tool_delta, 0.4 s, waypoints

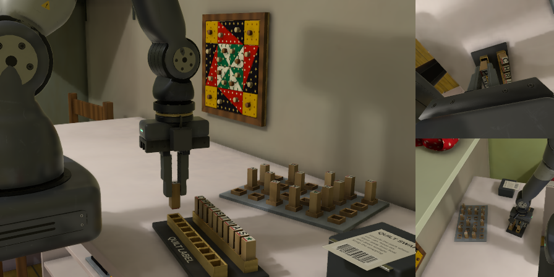R -55 270 827, 0 100 1, 93 0 37, 15. Base. Camera 351, 0 21 98, 100 -1 0

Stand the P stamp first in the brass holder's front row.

R500499521500500500485 B500500500
